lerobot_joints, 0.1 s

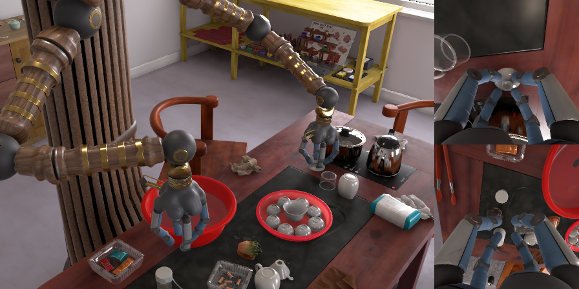R joints 89 62 -103 122 60 -95 -8, 490 -431 220, -1 0 -100, 74 68 0, 37, tips 0 -28 179, 28 0 179, 0 28 179, -28 0 179. L joints 57 61 -108 77 64 -69 52, 673 387 30, 0 0 -100, -93 -38 0, 38, tips 0 28 177, 28 0 177, 0 -29 177, -27 0 177. Torso joints 480. Base. Camera 965 -1289 1108, -34 78 -52, 91 41 2
{"right_j1.pos": 89.4, "right_j2.pos": 62.5, "right_j3.pos": -102.6, "right_j4.pos": 121.7, "right_j5.pos": 60.3, "right_j6.pos": -94.5, "right_j7.pos": -8.4, "right_grip.pos": 19, "right_thumb_x.pos": 0.0, "right_thumb_y.pos": -27.9, "right_thumb_z.pos": 179.2, "right_index_x.pos": 28.1, "right_index_y.pos": -0.2, "right_index_z.pos": 179.1, "right_middle_x.pos": 0.4, "right_middle_y.pos": 28.4, "right_middle_z.pos": 178.9, "right_ring_x.pos": -28.4, "right_ring_y.pos": -0.4, "right_ring_z.pos": 179.0, "left_j1.pos": 56.7, "left_j2.pos": 61.4, "left_j3.pos": -107.6, "left_j4.pos": 77.2, "left_j5.pos": 63.8, "left_j6.pos": -68.7, "left_j7.pos": 52.2, "left_grip.pos": 19, "left_thumb_x.pos": 0.0, "left_thumb_y.pos": 28.4, "left_thumb_z.pos": 177.5, "left_index_x.pos": 28.0, "left_index_y.pos": 0.1, "left_index_z.pos": 177.1, "left_middle_x.pos": -0.3, "left_middle_y.pos": -29.1, "left_middle_z.pos": 176.9, "left_ring_x.pos": -27.5, "left_ring_y.pos": -0.1, "left_ring_z.pos": 177.4, "t1.pos": 479.8, "forward.pos": 0.0, "left.pos": 0.0, "turn_left.pos": 0.0}

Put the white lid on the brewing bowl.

{"right_j1.pos": 89.4, "right_j2.pos": 62.5, "right_j3.pos": -102.6, "right_j4.pos": 121.7, "right_j5.pos": 60.3, "right_j6.pos": -94.5, "right_j7.pos": -8.4, "right_grip.pos": 19, "right_thumb_x.pos": 0.0, "right_thumb_y.pos": -27.9, "right_thumb_z.pos": 179.3, "right_index_x.pos": 28.0, "right_index_y.pos": -0.2, "right_index_z.pos": 179.2, "right_middle_x.pos": 0.4, "right_middle_y.pos": 28.2, "right_middle_z.pos": 178.9, "right_ring_x.pos": -28.3, "right_ring_y.pos": -0.4, "right_ring_z.pos": 179.1, "left_j1.pos": 56.7, "left_j2.pos": 61.3, "left_j3.pos": -107.6, "left_j4.pos": 77.2, "left_j5.pos": 63.8, "left_j6.pos": -68.7, "left_j7.pos": 52.2, "left_grip.pos": 15, "left_thumb_x.pos": 0.0, "left_thumb_y.pos": 23.4, "left_thumb_z.pos": 175.5, "left_index_x.pos": 20.0, "left_index_y.pos": 0.1, "left_index_z.pos": 174.1, "left_middle_x.pos": -0.3, "left_middle_y.pos": -22.1, "left_middle_z.pos": 173.9, "left_ring_x.pos": -19.5, "left_ring_y.pos": -0.1, "left_ring_z.pos": 173.4, "t1.pos": 479.8, "forward.pos": -0.2, "left.pos": 0.0, "turn_left.pos": 0.0}
